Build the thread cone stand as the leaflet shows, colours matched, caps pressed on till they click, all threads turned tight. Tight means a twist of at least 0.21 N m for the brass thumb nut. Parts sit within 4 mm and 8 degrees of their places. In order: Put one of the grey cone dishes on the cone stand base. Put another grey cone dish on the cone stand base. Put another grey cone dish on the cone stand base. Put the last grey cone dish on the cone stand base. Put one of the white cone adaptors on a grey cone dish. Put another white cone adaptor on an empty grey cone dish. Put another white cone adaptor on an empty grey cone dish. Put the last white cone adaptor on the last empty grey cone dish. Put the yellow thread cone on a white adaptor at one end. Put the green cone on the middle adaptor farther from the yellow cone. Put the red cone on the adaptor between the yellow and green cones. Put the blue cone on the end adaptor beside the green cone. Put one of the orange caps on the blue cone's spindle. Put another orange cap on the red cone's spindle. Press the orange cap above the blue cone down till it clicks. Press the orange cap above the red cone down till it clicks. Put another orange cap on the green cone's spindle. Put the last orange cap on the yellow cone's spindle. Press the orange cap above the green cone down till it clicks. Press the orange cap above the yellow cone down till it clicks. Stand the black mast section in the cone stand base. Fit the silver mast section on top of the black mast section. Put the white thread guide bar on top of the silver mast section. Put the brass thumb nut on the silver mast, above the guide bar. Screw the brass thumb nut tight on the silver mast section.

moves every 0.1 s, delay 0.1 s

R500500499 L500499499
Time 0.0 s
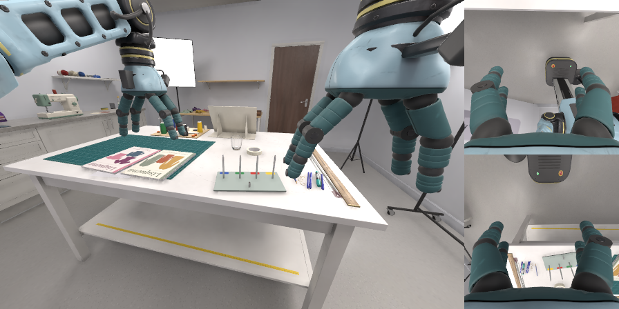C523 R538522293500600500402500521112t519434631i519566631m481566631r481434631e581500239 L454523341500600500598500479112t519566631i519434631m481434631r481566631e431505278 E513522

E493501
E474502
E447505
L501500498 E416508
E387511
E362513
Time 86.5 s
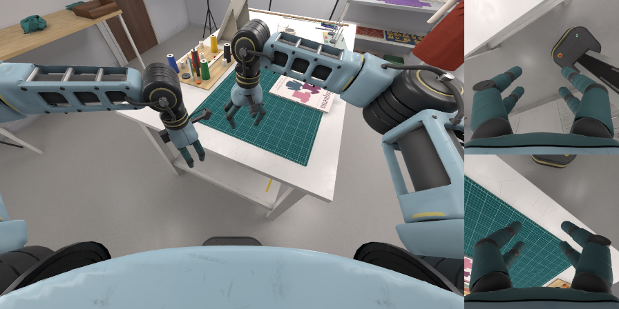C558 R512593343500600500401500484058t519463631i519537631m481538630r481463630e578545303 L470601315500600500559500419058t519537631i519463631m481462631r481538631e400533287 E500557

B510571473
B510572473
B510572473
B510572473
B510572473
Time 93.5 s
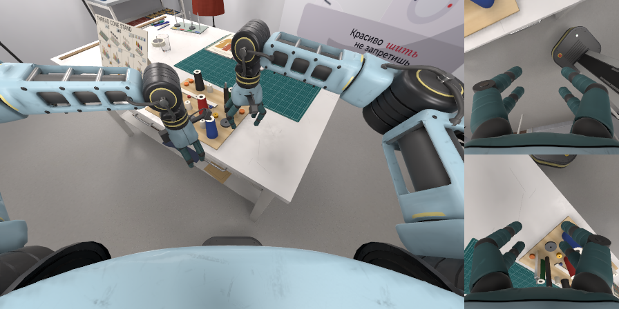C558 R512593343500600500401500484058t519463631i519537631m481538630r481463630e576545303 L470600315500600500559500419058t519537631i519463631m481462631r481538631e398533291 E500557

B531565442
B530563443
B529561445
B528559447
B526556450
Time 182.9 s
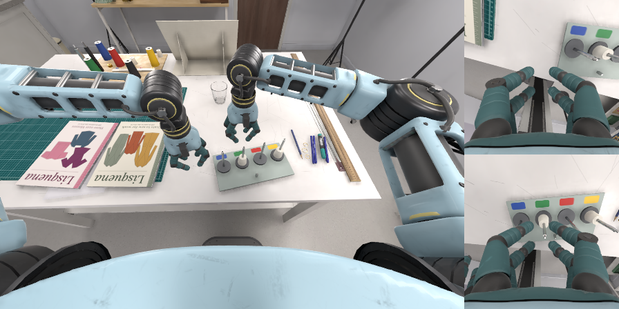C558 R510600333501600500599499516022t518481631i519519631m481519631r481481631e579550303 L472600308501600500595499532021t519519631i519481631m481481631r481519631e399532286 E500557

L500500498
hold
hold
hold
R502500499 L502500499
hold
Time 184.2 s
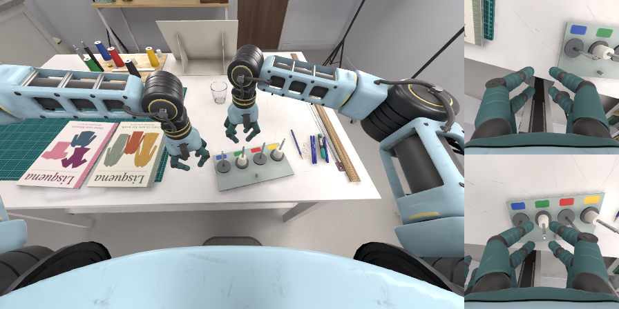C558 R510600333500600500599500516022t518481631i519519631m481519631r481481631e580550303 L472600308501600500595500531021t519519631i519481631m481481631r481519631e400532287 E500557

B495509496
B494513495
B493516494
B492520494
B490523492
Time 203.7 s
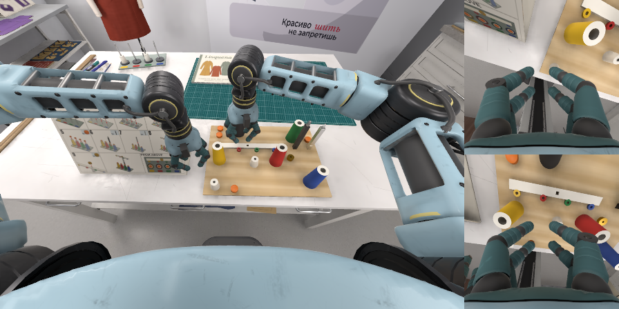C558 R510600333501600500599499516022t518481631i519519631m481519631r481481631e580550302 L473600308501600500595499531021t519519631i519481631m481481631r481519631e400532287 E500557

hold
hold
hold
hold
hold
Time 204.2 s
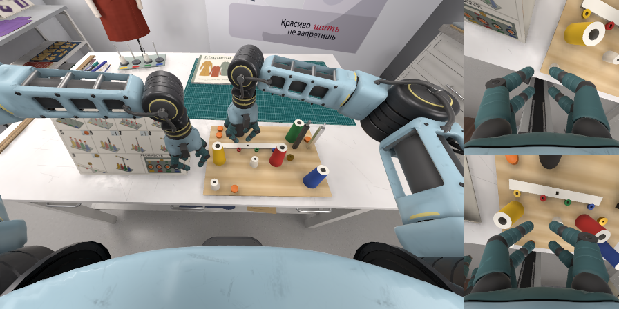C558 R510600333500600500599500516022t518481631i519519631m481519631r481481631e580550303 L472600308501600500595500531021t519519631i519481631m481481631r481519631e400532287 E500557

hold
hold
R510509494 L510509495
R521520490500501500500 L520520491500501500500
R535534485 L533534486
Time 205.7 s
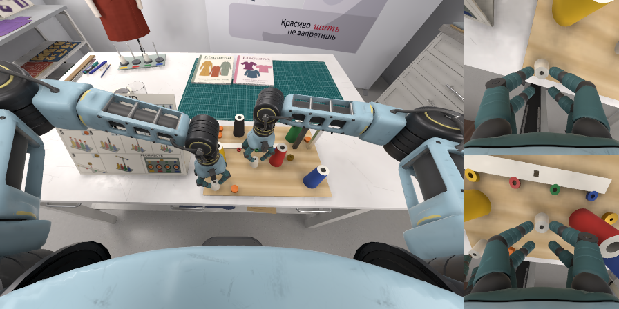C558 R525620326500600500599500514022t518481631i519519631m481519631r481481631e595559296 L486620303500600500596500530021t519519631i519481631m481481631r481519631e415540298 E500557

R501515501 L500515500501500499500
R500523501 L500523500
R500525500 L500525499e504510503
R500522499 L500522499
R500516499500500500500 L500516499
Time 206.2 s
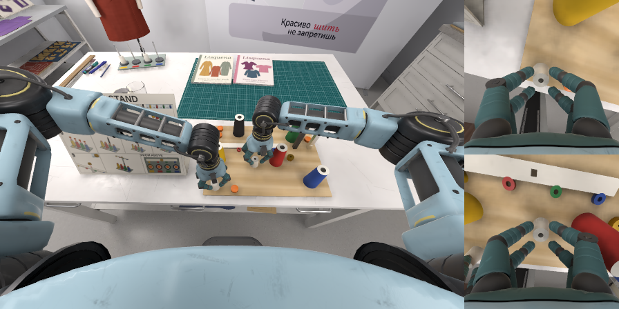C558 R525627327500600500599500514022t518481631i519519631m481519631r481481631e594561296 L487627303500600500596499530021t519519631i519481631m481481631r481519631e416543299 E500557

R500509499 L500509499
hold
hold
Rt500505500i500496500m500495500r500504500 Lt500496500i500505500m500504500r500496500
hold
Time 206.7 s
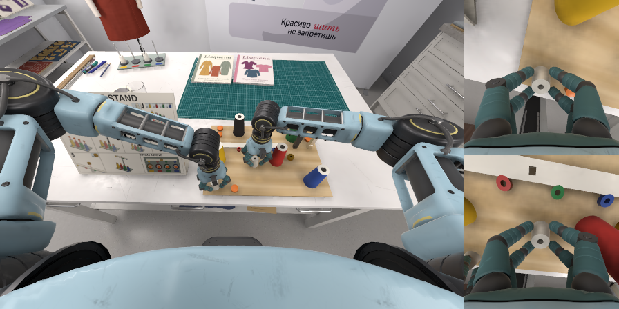C558 R525630327500600500599500514022t518481631i519519631m481519631r481481631e594563296 L487630303500600501596499530021t519518631i519481631m481481631r481519631e417544300 E500557

Rt500505500m500495500r500504500 Lm500504500r500496500
Rt500505500i500496500m500495500r500504500 Lt500496500i500505500m500504500r500496500
Rt500505500i500496500m500495500r500504500 Lt500496500i500505500m500504500r500496500
Rt500505500i500496500m500495500r500504500 Lt500496500m500504500r500496500
Rt500505500i500496500m500500499r500505500 Lt500496500i500505500m500504500r500495500
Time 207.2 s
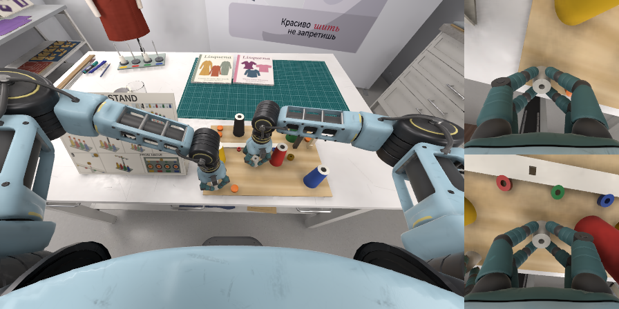C558 R525630327500600500599500514008t519489631i519513631m481512631r481486631e594563296 L486630303500600501596499530007t519512631i519488631m481487631r481513631e417544300 E500557

Rt500505500i500496500m500501500r500505500 Lt500496500i500505500m500499500r500501500
Rt500499500i500496501r500505500 Lt500496500i500505500m500499500r500501500
Ri500496500r500505500 Lt500495500i500506500
Ri500495500r500506500 Lt500497500i500503499m500501500r500499500
Rt500504498i500497498m500496498r500504498 Lt500498499i500506497m500506498r500494498
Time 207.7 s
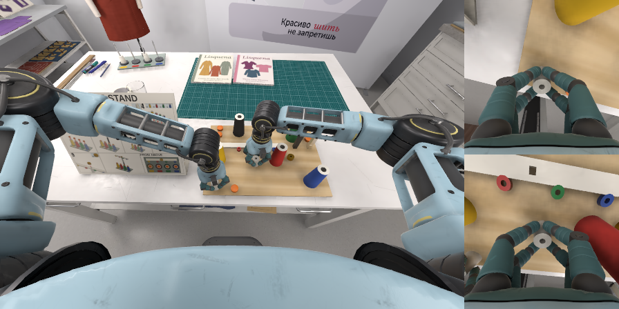C558 R525630327500600500599500514003t519490631i519509632m481514632r481491632e594563296 L486630303500600501596499530000t519507631i519492632m481487631r481513631e416544300 E500557

Rt500508497i500492496m500491496r500508495 Lt500496497i500509495m500509496r500490496
Rm500490496r500508495
Lt500497499i500507497m500506498r500493498
hold
Rr500507497
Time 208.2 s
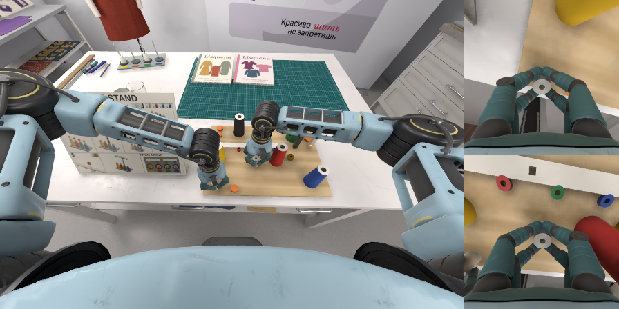C558 R525630327500600500599500514000t519494630i519508631m481511630r481493630e594563296 L486630303500600501596499530000t519507631i519494631m481490630r481511631e417544300 E500557

hold
hold
R500491499 L500491499
R500481499 L501480500
R501464499 L509466507500498500500
R504451499500501500500 L519456515500495500500
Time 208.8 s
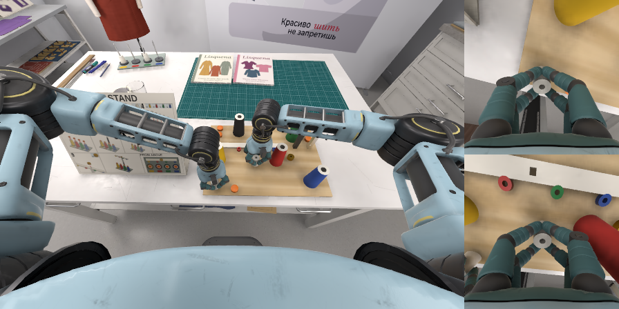C558 R525628327500600500599500514000t519494630i519508631m481511630r481493630e594562296 L486628303500600501596499530000t519507631i519493631m481490630r481511631e416543299 E500557

R513441501500504500500e510473497 L530449524500492500500
R525438502500507500500e517471492 L537447530500490500500
R539443504500512500500 L541446533500489500500
R548451505499516500500 L540448533500490500500t500496498m500506498r500493497
R545462505499515500500 L535455527500491500500i500508497r500492497
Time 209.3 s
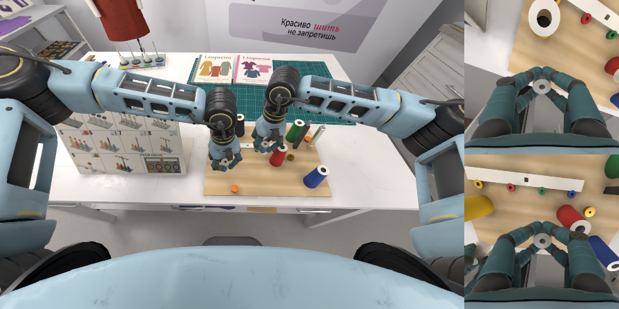C558 R532605328500600501600500507000t519494630i519508631m481510630r481493630e600552293 L498608313500600500592500540000t519507631i519493631m481490630r481511631e425535301 E500557

R536473504499512499500 L526466520500493499500t500495498m500507498
R522485502500508499500 L515480512i500509496
R510492501500504499500 Lm500507497r500492497
Lt499497499i500506497m500504498r500494498
R499499499 L499499499
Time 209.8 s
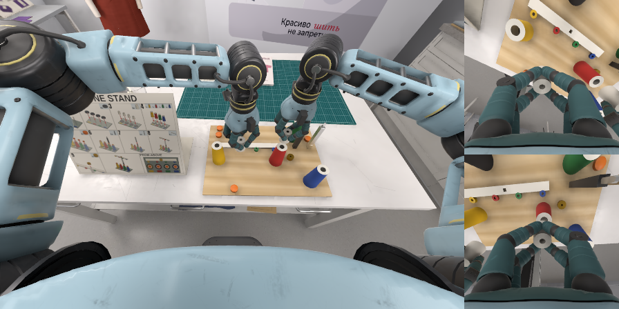C558 R545594330500600500600500491000t519494630i519508631m481510630r481493630e608548286 L508594322500600500588500548000t519507631i519494631m481491630r481510631e434531302 E500557

hold
hold
hold
hold
R498499499 L497500499
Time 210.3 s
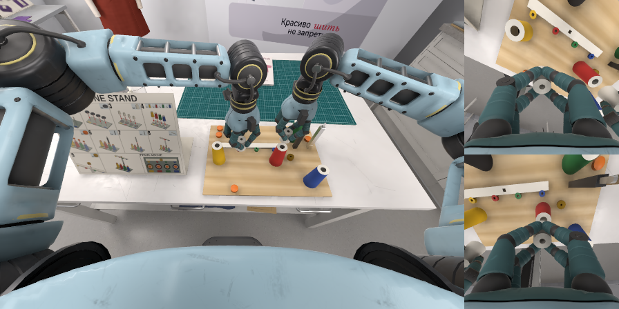C558 R546594330500600500600500491000t519494630i519508631m481510630r481493630e608548286 L509594322501600500588499548000t519507631i519493631m481491630r481510631e435531302 E500557

hold
hold
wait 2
R499500498
B499498501
B497493503
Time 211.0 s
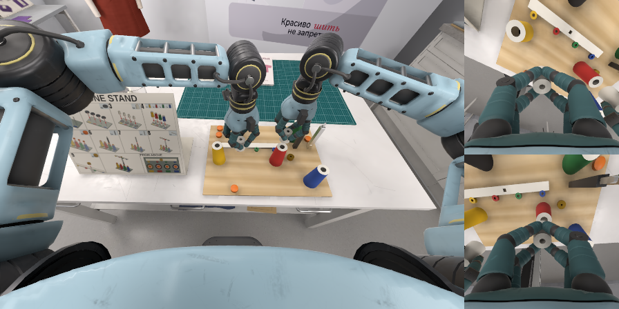C558 R545594330500600500600500491000t519494630i519508631m481510630r481493630e608548287 L508594322501600500588499548000t519507631i519493631m481491630r481510631e434531302 E500557

B495488506
B494483509
B492479511
L501499499 B490474513
B488469515
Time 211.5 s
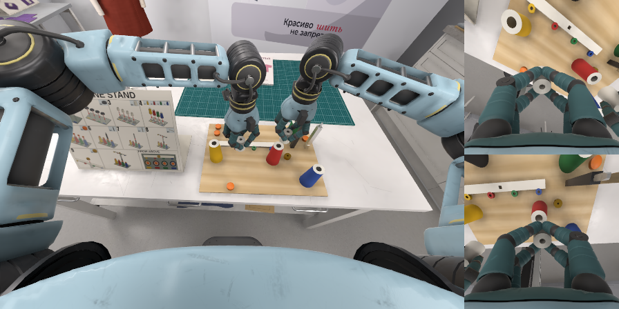C558 R545594330500600500600500491000t519494630i519508631m481510630r481493630e609548286 L508594322501600500588499548000t519507631i519493631m481491630r481510631e436531301 E500557

B487464518
B485461520
R501499499 B483457522
B482453523
B481449525
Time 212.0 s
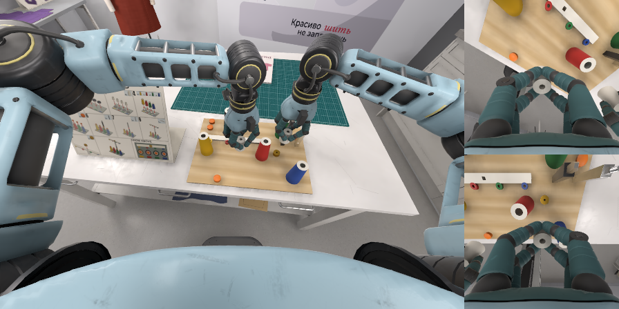C558 R545594330500600500600500491000t519494630i519508631m481510630r481493630e608548286 L508594322501600500588499548000t519507631i519493631m481491630r481510631e434531302 E500557

B480446527
B479443529
B479440530
B478437531
B476435532
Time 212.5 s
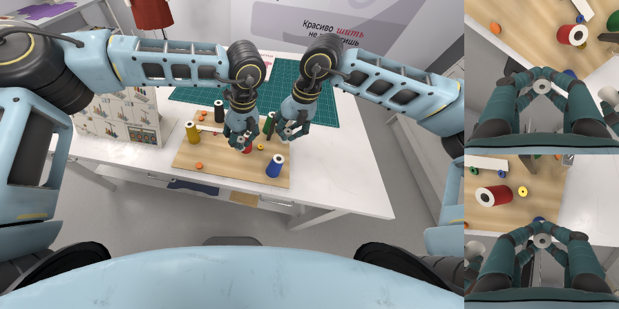C558 R545594330500600500600500491000t519494630i519508631m481510630r481493630e608548287 L508594322501600500588499548000t519507631i519493631m481491630r481510631e434531302 E500557

B475434534
B475433534
B475431534
B475430535
B475430535
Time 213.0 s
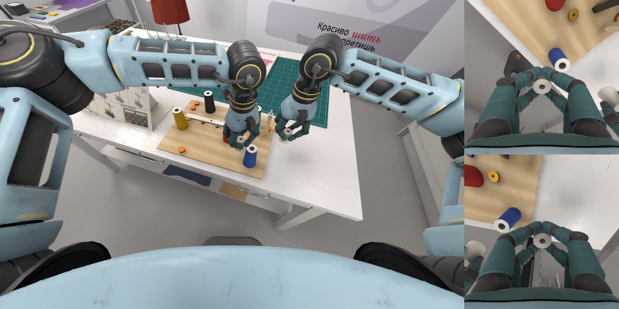C558 R545594330500600500600500491000t519494630i519508631m481510630r481493630e608548287 L508594322501600500588499548000t519507631i519493631m481491630r481510631e435531302 E500557

B475430535
B475430535
B475431535
B475432534
B476433533
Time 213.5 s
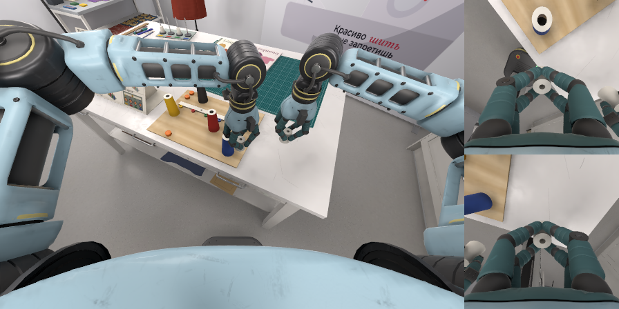C558 R545594330500600500600500491000t519494630i519508631m481510630r481493630e608548287 L508594322501600500588499548000t519507631i519493631m481491630r481510631e434531302 E500557

B477435533
B477437532
B477440530
B478442529
B480445528
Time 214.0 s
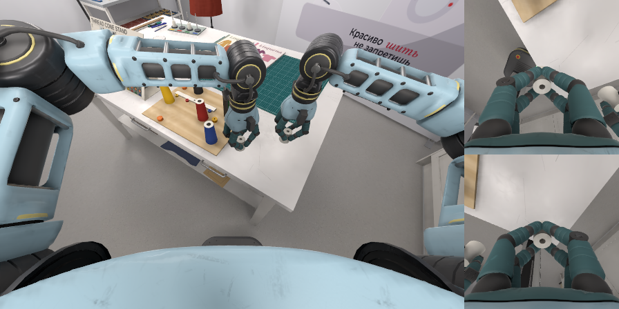C558 R545594330500600500600500491000t519494630i519508631m481510630r481493630e607548287 L508594322501600500588499548000t519507631i519493631m481491630r481510631e434531302 E500557

B481448526
B482452524
B484456522
B485460520
B486464518
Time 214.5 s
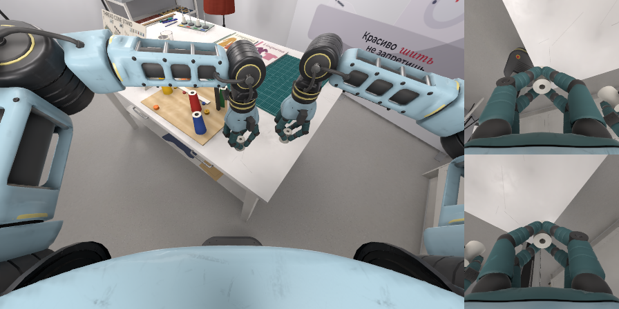C558 R545594330500600500600500491000t519494630i519508631m481510630r481493630e607548287 L508594322500600500588500548000t519507631i519493631m481491630r481510631e434531302 E500557

B488468516
B490473514
B491478511
B493482509
B495487507
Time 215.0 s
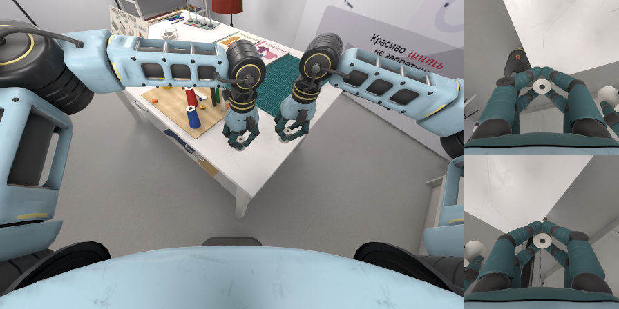C558 R545594330500600500600500491000t519494630i519508631m481510630r481493630e607548287 L508594322500600500588500548000t519507631i519493631m481491630r481510631e433531302 E500557

B497492504
hold
B500498501
B501496502
B501492504
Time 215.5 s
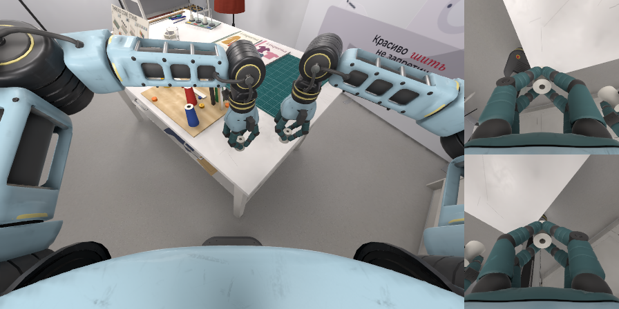C558 R545594330500600500600500491000t519494630i519508631m481510630r481493630e607548287 L508594322501600500588499548000t519507631i519493631m481491630r481510631e434531302 E500557

B501488505
B502485507
B503482508
B503479509
B503476511
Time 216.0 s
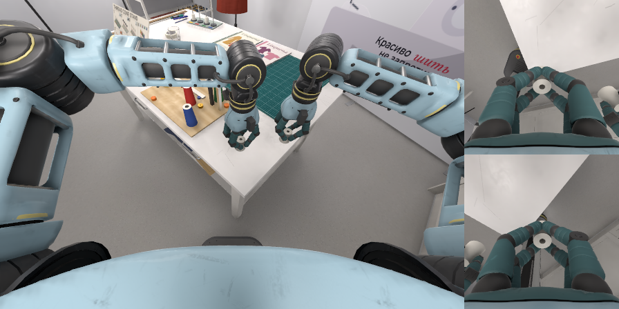C558 R545594330500600500600500491000t519494630i519508631m481510630r481493630e609548287 L508594322501600500588499548000t519507631i519493631m481491630r481510631e435531302 E500557

B504473512
B504470513
B505467515
B505464516
B506461517
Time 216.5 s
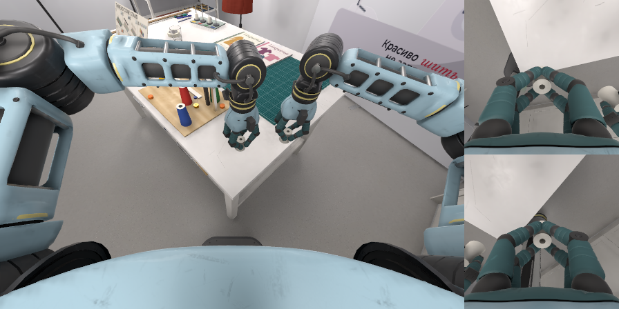C558 R545594330500600500600500491000t519494630i519508631m481510630r481493630e608548287 L508594322501600500588499548000t519507631i519493631m481491630r481510631e434531302 E500557

B506459519
B507456520
B507453521
B507451522
B508449523
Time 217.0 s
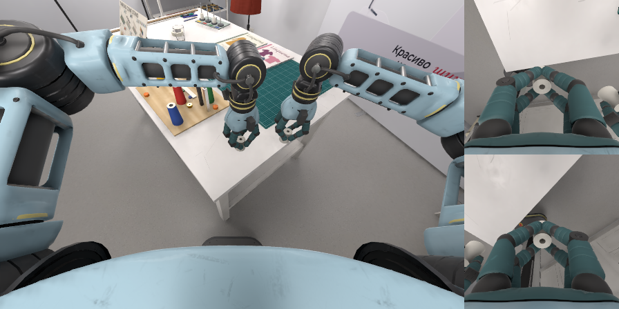C558 R545594330500600500600500491000t519494630i519508631m481510630r481493630e608548287 L508594322501600500588499548000t519507631i519493631m481491630r481510631e435531302 E500557

B508446524
B509444525
B509442526
B509441526
B509439527
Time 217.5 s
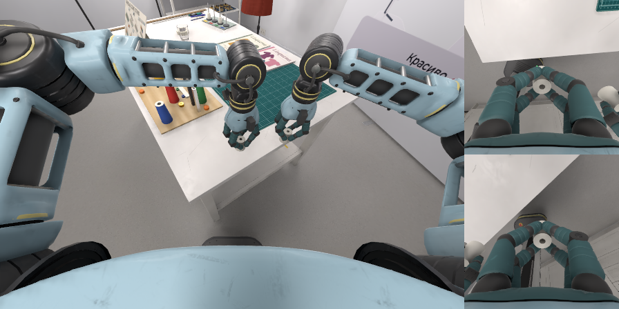C558 R545594330500600500600500491000t519494630i519508631m481510630r481493630e608548287 L508594322501600500588499548000t519507631i519493631m481491630r481510631e434531302 E500557

B510437528
B511436529
B511435530
B510433530
B510432530
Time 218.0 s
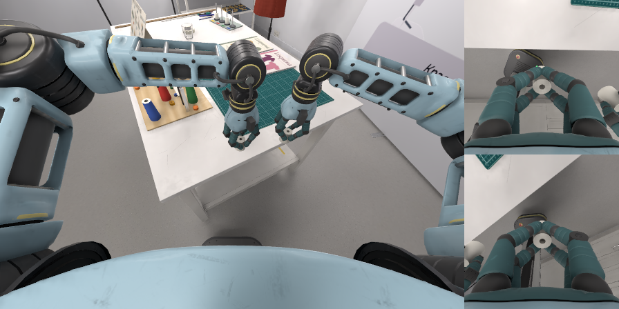C558 R545594330500600500600500491000t519494630i519508631m481510630r481493630e608548287 L508594322501600500588499548000t519507631i519493631m481491630r481510631e434531302 E500557

B511431531
B512431531
B511430531
B511430531
B511429532
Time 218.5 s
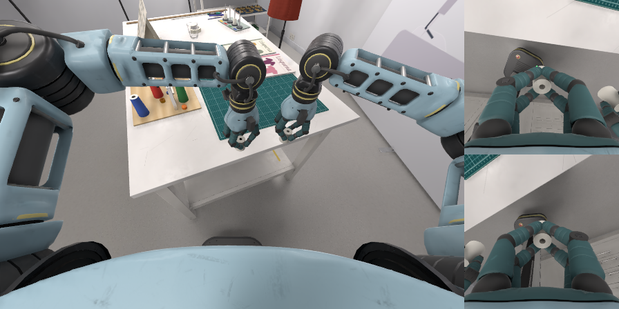C558 R545594330500600500600500491000t519494630i519508631m481510630r481493630e608548287 L508594322501600500588499548000t519507631i519493631m481491630r481510631e434531302 E500557

B512429532
B512430532
B511430531
B511430531
B511430531
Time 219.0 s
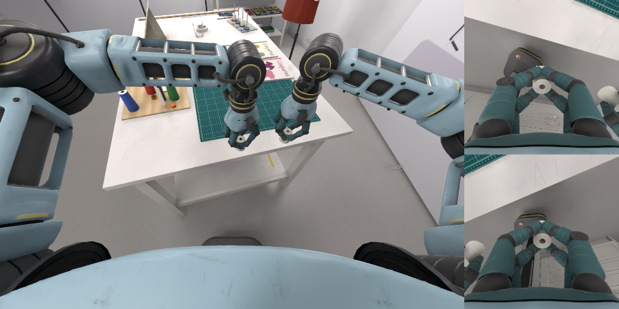C558 R545594330500600500600500491000t519494630i519508631m481510630r481493630e611548288 L508594322501600500588499548000t519507631i519493631m481491630r481510631e437531302 E500557

B511431531
B511432531
B511433530
B511434530
B510436529
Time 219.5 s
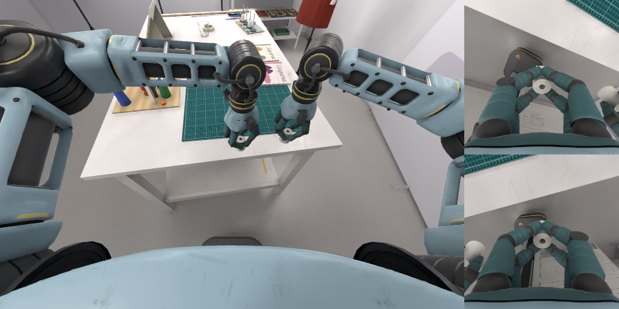C558 R545594330500600500600500491000t519494630i519508631m481510630r481493630e610548289 L508594322501600500588499548000t519507631i519493631m481491630r481510631e437531302 E500557

B510437528
B510438527
B510440527
B509442527
B508443526
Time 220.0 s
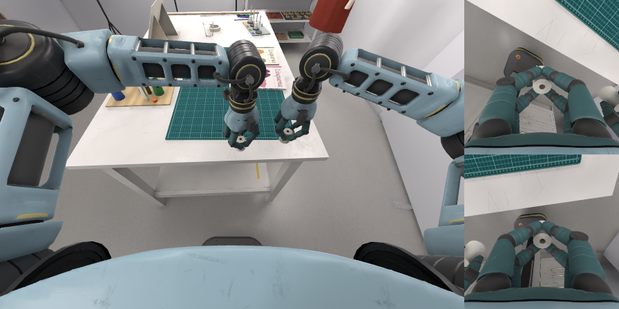C558 R545594330500600500600500491000t519494630i519508631m481510630r481493630e608548287 L508594322501600500588499548000t519507631i519493631m481491630r481510631e434531302 E500557

B508445524
B508448523
B508451522
B507453521
B507455520
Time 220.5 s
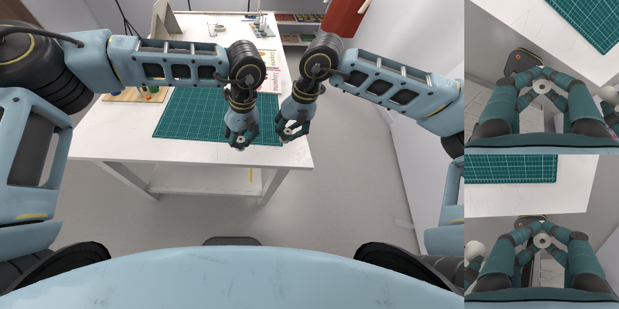C558 R545594330500600500600500491000t519494630i519508631m481510630r481493630e609548288 L508594322500600500588499548000t519507631i519493631m481491630r481510631e435531302 E500557

B506457519
B506460518
B505463517
B505466515
B505469514
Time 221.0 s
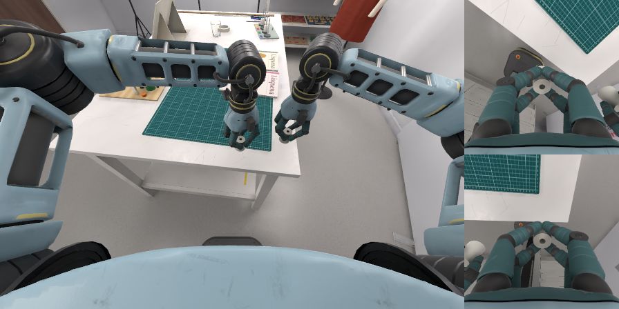C558 R545594330500600500600500491000t519494630i519508631m481510630r481493630e607548287 L508594322500600500588500548000t519507631i519493631m481491630r481510631e434531302 E500557

B504472513
B504475511
B503478510
B503481508
B502484507
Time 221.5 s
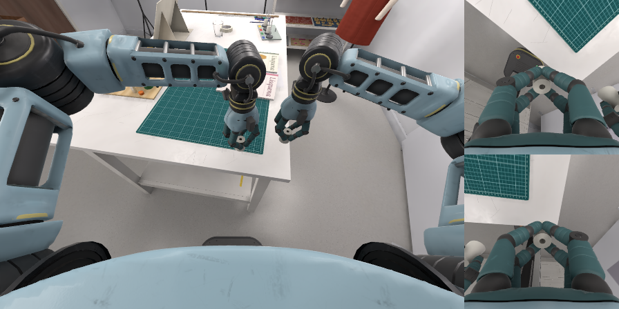C558 R545594330500600500600500491000t519494630i519508631m481510630r481493630e607548287 L508594322501600500588499548000t519507631i519493631m481491630r481510631e434531302 E500557

B502488505
B501491504
B501494503
hold
B500497504
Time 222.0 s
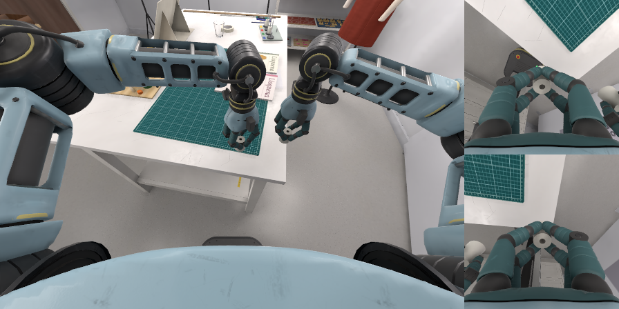C558 R545594330500600500600500491000t519494630i519508631m481510630r481493630e607548287 L508594322501600500588499548000t519507631i519493631m481491630r481510631e434531302 E500557

B499491509
B499483517
B499475525
B500468532
B500461538
